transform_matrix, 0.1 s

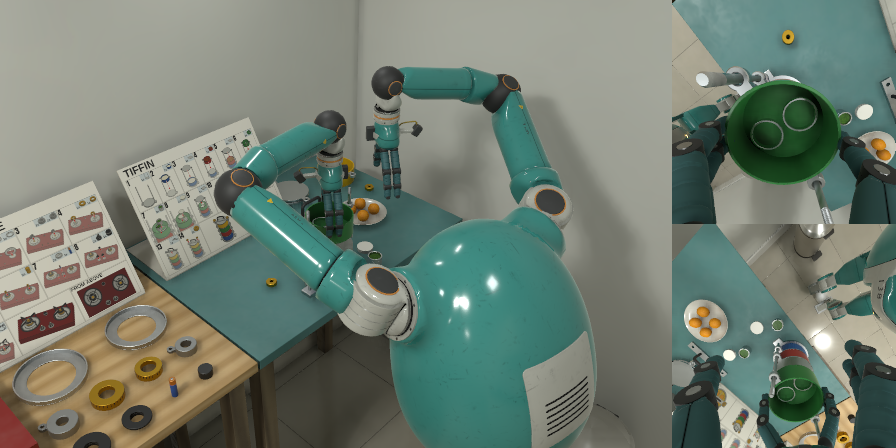R 403 -78 1142, -1 -1 -100, -90 43 0, 126, tips 0 -76 146, 12 74 147, -12 74 146. L 446 52 1059, 1 0 -100, 90 -44 1, 109, tips 0 63 147, 12 -63 148, -12 -63 148. Base. Camera -633 823 1945, 66 -49 -57, -59 -81 0
right matrix: -0.427 -0.904 -0.005 0.403 -0.904 0.427 -0.009 -0.078 0.010 0.001 -1.000 1.142; gripper: 0.126; thumb: 0.000 -0.076 0.146; index: 0.012 0.074 0.147; middle: -0.012 0.074 0.146
left matrix: 0.436 0.900 0.012 0.446 0.900 -0.436 0.000 0.052 0.005 0.010 -1.000 1.059; gripper: 0.109; thumb: 0.000 0.063 0.147; index: 0.012 -0.063 0.148; middle: -0.012 -0.063 0.148
base: 0.000 0.000 0.000

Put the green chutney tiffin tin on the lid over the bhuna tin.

right thumb: 0.000 -0.076 0.145; index: 0.012 0.073 0.147
left matrix: 0.436 0.900 0.011 0.446 0.900 -0.436 0.000 0.052 0.005 0.010 -1.000 1.034; gripper: 0.094; thumb: 0.000 0.041 0.148; index: 0.012 -0.046 0.150; middle: -0.012 -0.044 0.150
